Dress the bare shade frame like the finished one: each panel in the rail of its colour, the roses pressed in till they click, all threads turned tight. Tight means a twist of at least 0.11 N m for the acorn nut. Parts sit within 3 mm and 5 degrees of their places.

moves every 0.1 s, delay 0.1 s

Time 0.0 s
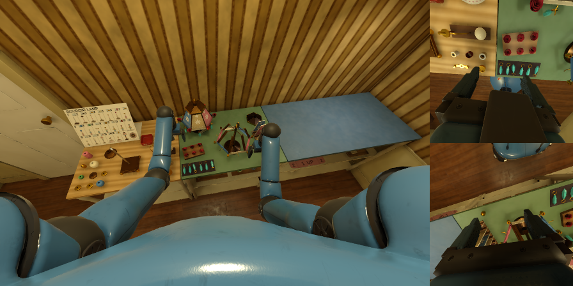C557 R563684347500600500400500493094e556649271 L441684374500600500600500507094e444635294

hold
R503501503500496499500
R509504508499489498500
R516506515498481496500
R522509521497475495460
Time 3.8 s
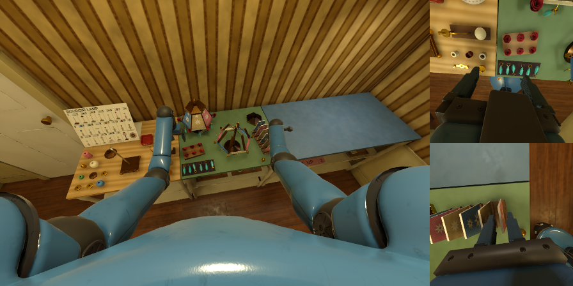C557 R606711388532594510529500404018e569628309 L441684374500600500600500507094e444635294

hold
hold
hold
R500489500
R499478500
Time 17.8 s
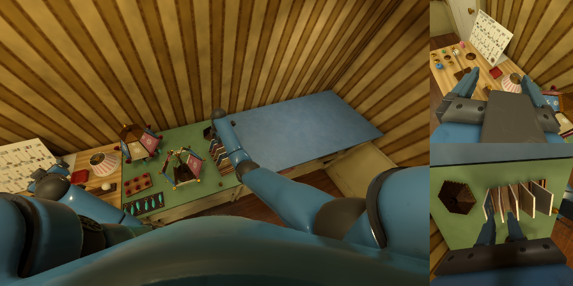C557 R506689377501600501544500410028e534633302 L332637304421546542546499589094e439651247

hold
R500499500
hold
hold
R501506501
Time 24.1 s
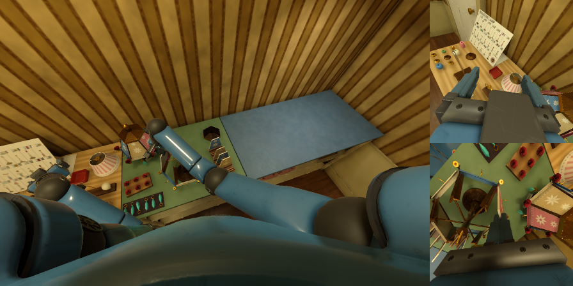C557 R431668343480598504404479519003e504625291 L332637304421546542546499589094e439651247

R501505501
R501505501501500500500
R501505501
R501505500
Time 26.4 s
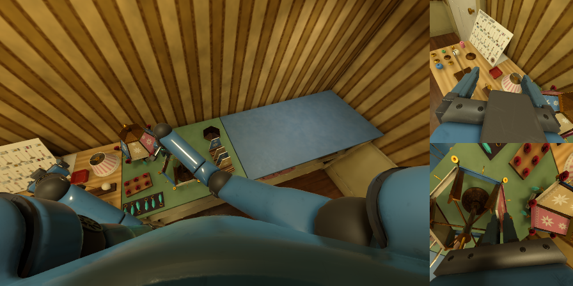C557 R435675343478597504404477519013e508628289 L332637304421546542546499589094e439651247

hold
hold
R500500500
hold
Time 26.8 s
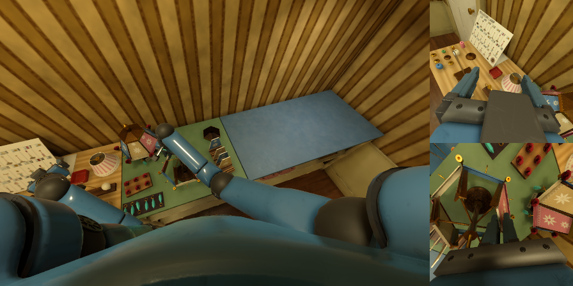C557 R436675343478597504404478519013e509630288 L332637304421545542546499589094e439651247

R502495499
R506485498
R504479502500502499500
R495477509498505498500
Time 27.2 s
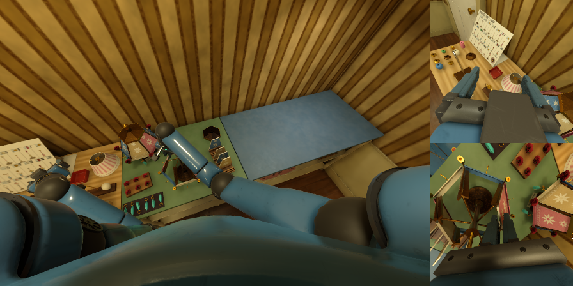C557 R438672342478597504404477519013e510630288 L332637303421546542546499589094e439651247

R495481517496510496500
R509491523494516493500
R527499522494519492515
R544502514495516494500
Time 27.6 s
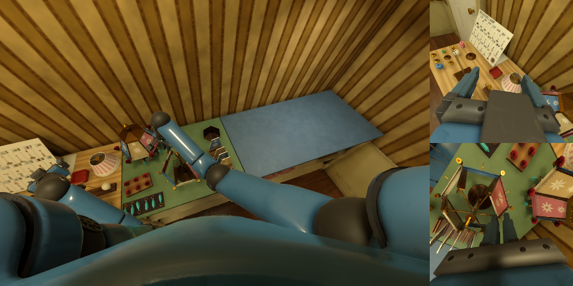C557 R438664349485599502407485535013e505622295 L332637304421546542546499589094e439651247

R554505508497514496500
R556508507498514497500
R554512510499514497500
R550516515499515497500
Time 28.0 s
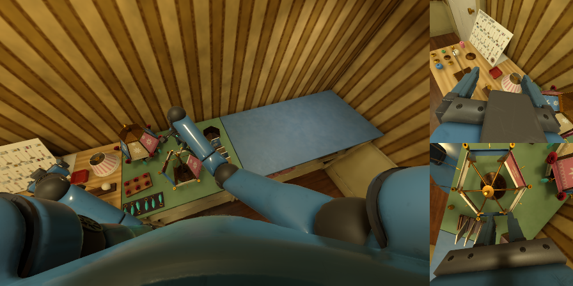C557 R460667354492600499417494556028e515628296 L332637303421545542546499589094e439651247

R549519517499516496500
R549520515499516496500
R551520512499515497500
R552518510500515498500
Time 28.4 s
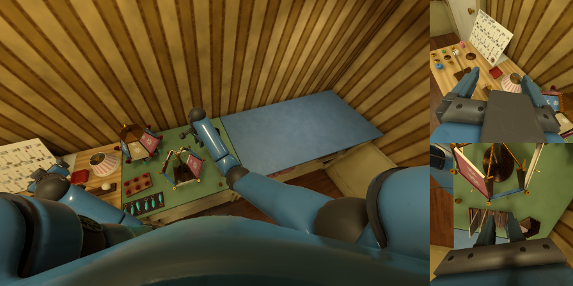C557 R482675361497600499433499574028e526634295 L332637303421546542546499589094e439651247

R550518509501515498500
R546521510501514498500
R537523509501511498500
R522522506501507498500
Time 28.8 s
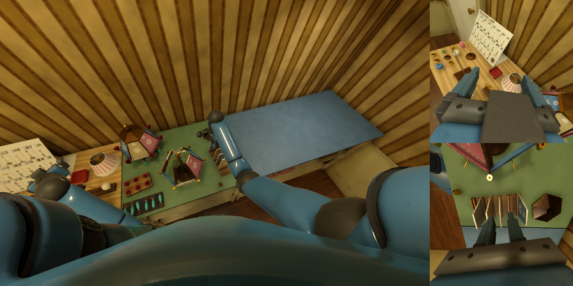C557 R501682365499600500449500586028e535638294 L332637304421545542546499589094e438651247

R510517503
hold
R500501500
hold
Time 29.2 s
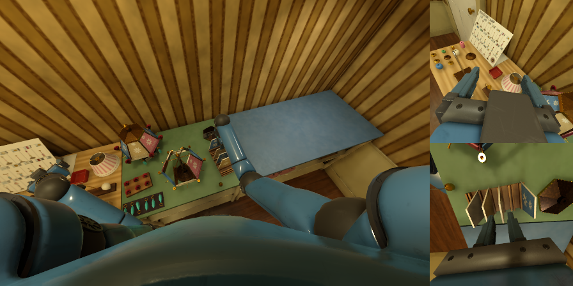C557 R510691367501600500457500590028e538639293 L332637303421546542546499589094e439651247

hold
R500507500500501501500
R500514500
R501515500
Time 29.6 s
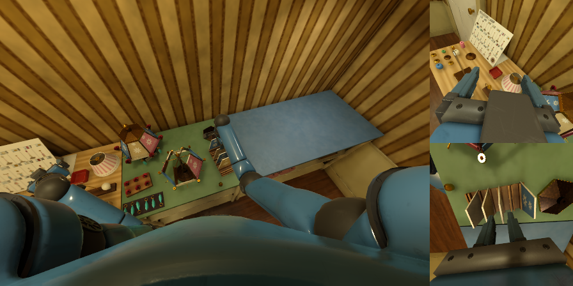C557 R510692367500600500457500590028e538639293 L332637304421545542546499589094e439651247

R500513500
R500512500
R500510500
R500506500
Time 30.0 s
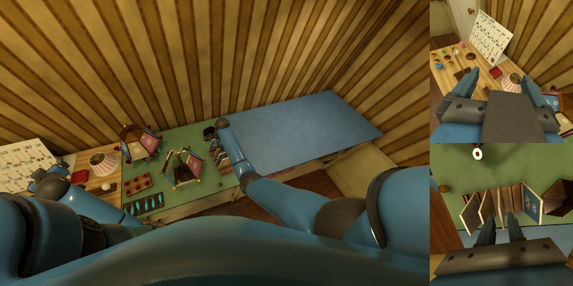C557 R510698367500600500457500590028e538639292 L332637303421546542546499589094e439651247

hold
hold
R500499500500500500472
hold
hold
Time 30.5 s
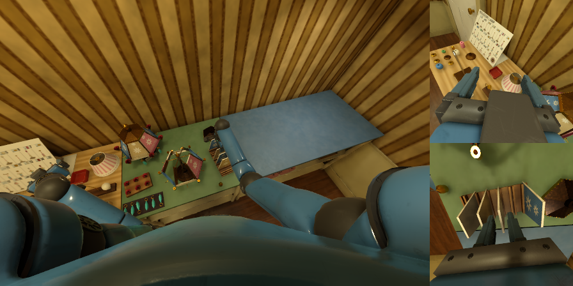C557 R510700367500600500457500590028e538639292 L332637303421546542546499589094e439651247

hold
hold
hold
hold
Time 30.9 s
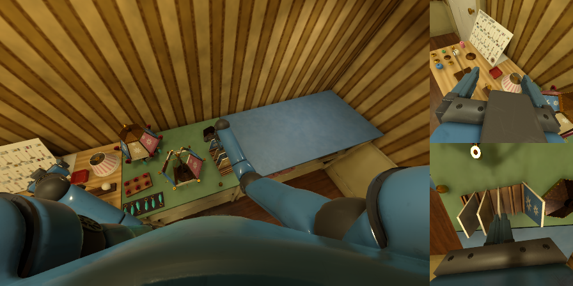C557 R510700367500600500457500590003e538639292 L332637304421546542546499589094e439651247

hold
R500490500
R500479499500499500500
R498473497501495500500
R496472495503490499500
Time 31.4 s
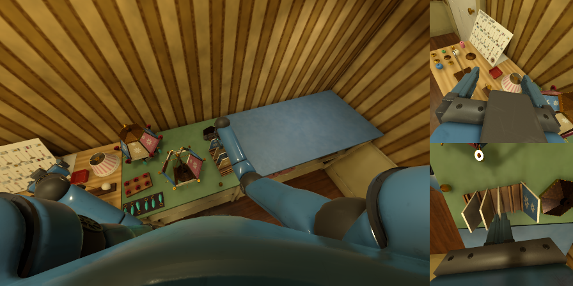C557 R510694367500600501456499590003e538639292 L332637303421546542546499589094e439651247

R493476492505483497500
R490481488506476495500
R488484487506472494500
R487486487506472494500
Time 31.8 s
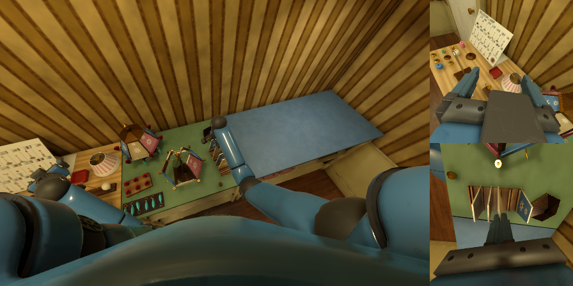C557 R507685364503600508436496576003e537642288 L332637303421545542546499589094e439651247

R486486488505472494500
R485487489504472494500
R483487491503472494500
R482488493502472494500
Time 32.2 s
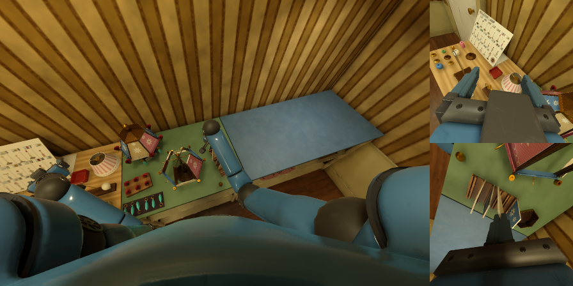C557 R500678358506598519407499537003e536644282 L332637304421545542546499589094e439651247

R479489496501471493500
R478491500501471493500
R477492503501472494500
R476493506501472494500
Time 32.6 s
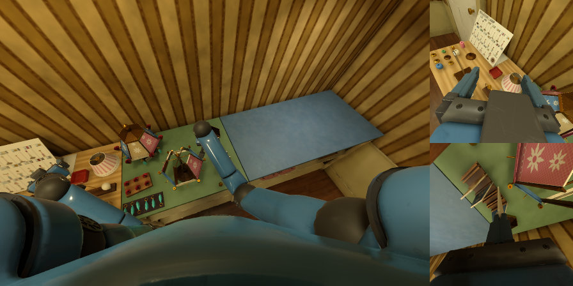C557 R491673357507597524401509494003e532643282 L332637304421545542546499589094e439651247

R474494508501472493500
R474494509501472493500
R473494509501471494500
R473495509500471494500
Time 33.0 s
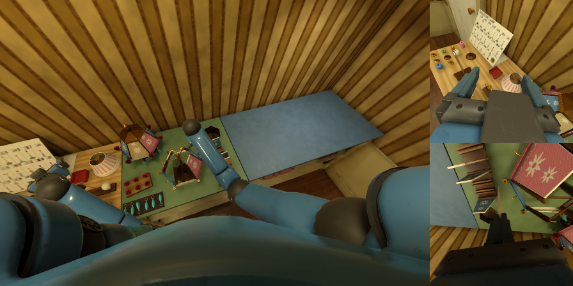C557 R479671361506596528414519453003e525639285 L332637303421546542546499589094e439651247

R473495509500472494500
R473494509500472495500
R472494507499471495500
R473494504499471495500
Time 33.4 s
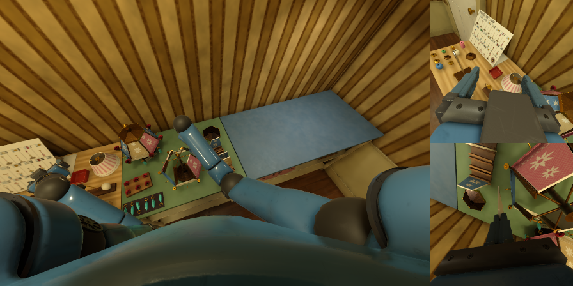C557 R467669364501596529444525421003e519634289 L332637303421546542546499589094e439651247

R474493501498471496500
R475493498498471496500
R476493494498471495500
R476495491498472495500
